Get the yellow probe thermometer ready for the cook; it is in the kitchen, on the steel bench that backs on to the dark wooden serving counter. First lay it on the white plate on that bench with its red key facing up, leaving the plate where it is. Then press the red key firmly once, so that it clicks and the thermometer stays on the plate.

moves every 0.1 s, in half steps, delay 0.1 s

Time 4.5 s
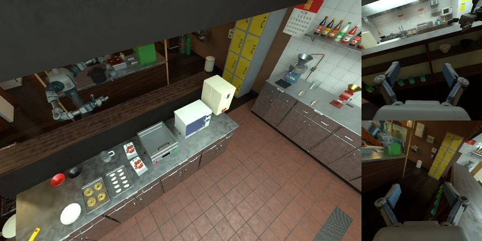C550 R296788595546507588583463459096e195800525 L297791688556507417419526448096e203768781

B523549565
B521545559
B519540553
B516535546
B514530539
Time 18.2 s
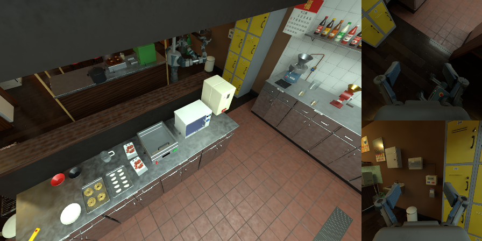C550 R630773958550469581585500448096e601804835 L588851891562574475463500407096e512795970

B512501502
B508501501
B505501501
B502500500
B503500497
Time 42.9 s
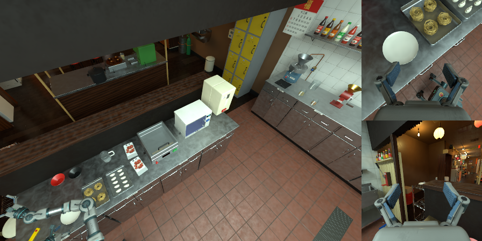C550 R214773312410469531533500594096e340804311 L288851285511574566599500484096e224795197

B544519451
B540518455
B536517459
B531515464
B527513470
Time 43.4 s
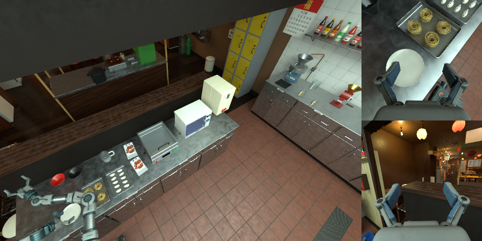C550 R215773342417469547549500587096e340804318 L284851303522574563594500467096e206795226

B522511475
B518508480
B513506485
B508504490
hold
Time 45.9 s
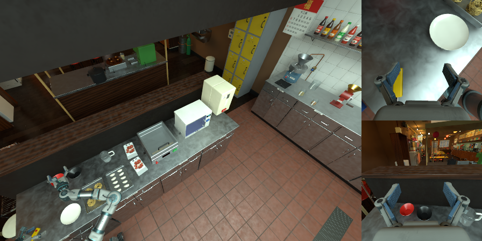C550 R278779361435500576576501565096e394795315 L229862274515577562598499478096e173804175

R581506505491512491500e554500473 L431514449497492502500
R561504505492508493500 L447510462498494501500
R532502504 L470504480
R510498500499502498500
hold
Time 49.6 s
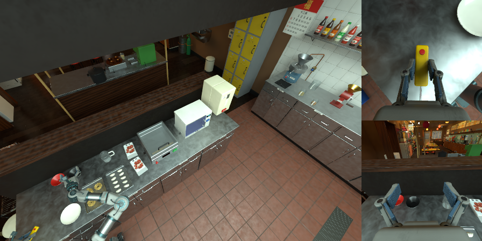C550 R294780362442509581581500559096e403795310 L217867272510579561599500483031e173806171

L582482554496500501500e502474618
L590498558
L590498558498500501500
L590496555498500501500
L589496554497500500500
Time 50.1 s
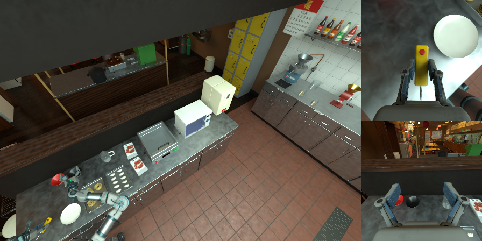C550 R295781362442509581581500559096e403795310 L240866288510581558599500483031e177801204

L589498554497500500500
L587498555498502501500
L587500555498502501500
L584504550497500500500
L560522535
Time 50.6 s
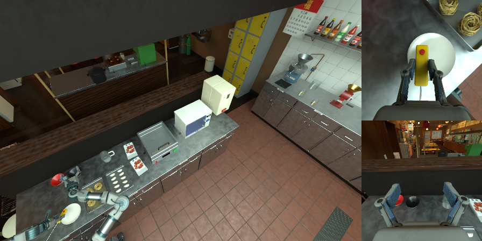C550 R295781362442509581581500559096e403795310 L264867303509583554599500483031e193801233

L533536518e529524536
R496496495 L509526506
L499508498
hold
hold
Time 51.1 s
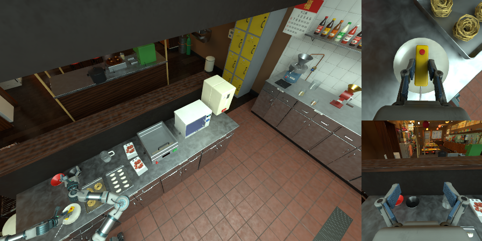C550 R295781362442509581581500559096e403795310 L269872306510583555599500483031e197805237

hold
hold
L498496497
hold
L498498497
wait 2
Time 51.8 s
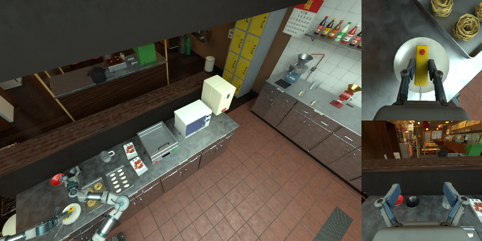C550 R295781362442509581581500559096e403795310 L268872306510583555599500483031e196805237

hold
L499508496
L499520496
L500522497501500502500
L500514497
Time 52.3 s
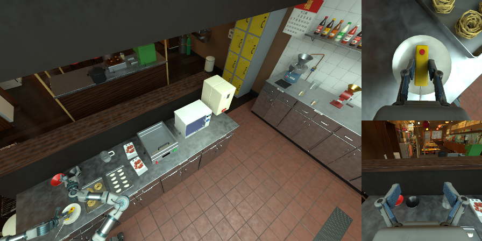C550 R295781362442509581581500559096e403795310 L268876306509583555599500483031e197807238

L500506497
L500502497500500500519
hold
hold
hold
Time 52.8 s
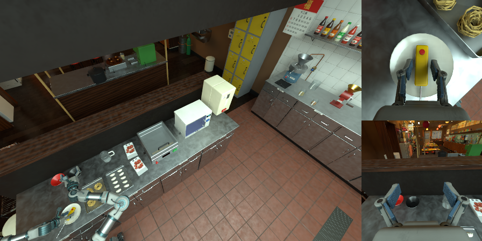C550 R295781362442509581581500559096e403795310 L269878306509583555599500483050e197808238

L499494498
L500478510
L502464523
L506468535
L507476540
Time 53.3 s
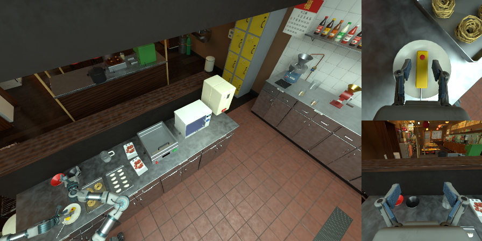C550 R295781362442509581581500559096e403795310 L269873311509583555599501483050e199805240

L504486526
hold
hold
hold
hold
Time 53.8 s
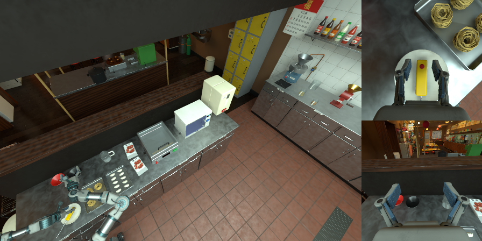C550 R295781362442509581581500559096e403795310 L270871314509583555599501483050e201804241

hold
L500498497500500500460
L499500496500500500460
L499504496500500500460
L499506498500500500469
L499506498
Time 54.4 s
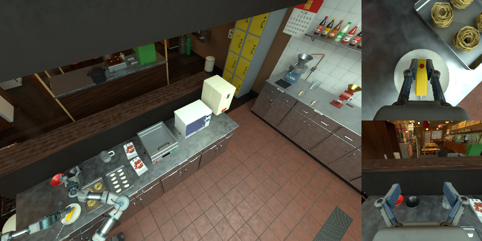C550 R295781362442509581581500559096e403795310 L270872314509583555599501483001e201805241

L500506497
L499506496
L498504497
L499504498
L499504498
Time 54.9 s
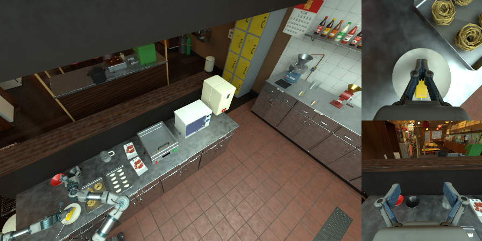C550 R295781362442509581581500559096e403795310 L270874314509583555599501483000e201806242

L500502497
L500502497
L500504497
L500506497
L499498498
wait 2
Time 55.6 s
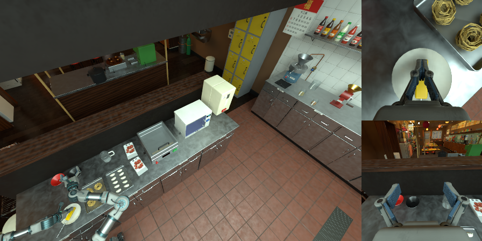C550 R295781362442509581581500559096e403795310 L270875315509583555599501483000e201807242

hold
hold
hold
L499476496
L501452494500500500513
L499424486
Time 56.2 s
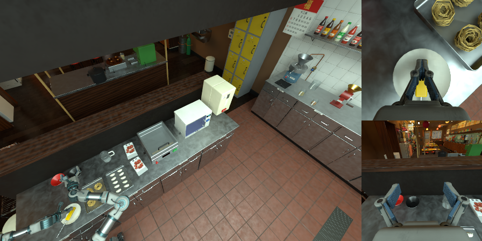C550 R295781362442509581581500559096e403795310 L270870314509583555599501483000e200804241

L497406472500500500540
L493402456500500500540
L493410446500500500540
L490428445500500500540
L490450453500500500531
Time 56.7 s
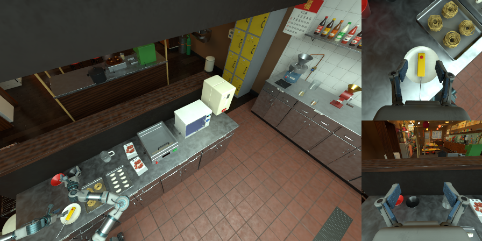C550 R295781362442509581581500559096e403795310 L268847303509583555599501483081e195790232

L496474471
hold
hold
hold
hold
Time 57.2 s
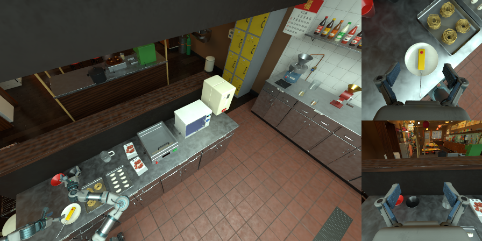C550 R295781362442509581581500559096e403795310 L268845300509583555599501483096e194788230

hold
hold
hold
hold
hold
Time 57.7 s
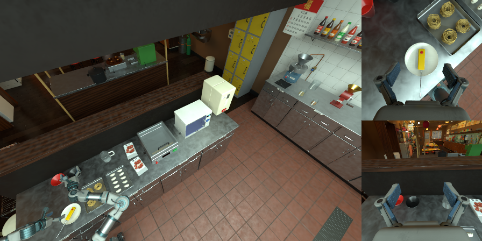C550 R295781362442509581581500559096e403795310 L268845300509583555599501483096e194788230

hold
hold
hold
hold
hold
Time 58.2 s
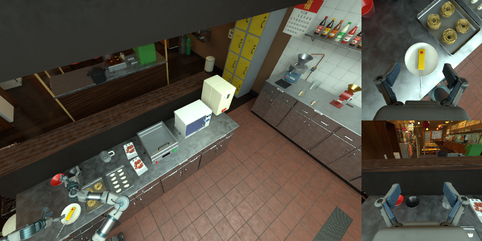C550 R295781362442509581581500559096e403795310 L268845300509583555599501483096e194788230

done
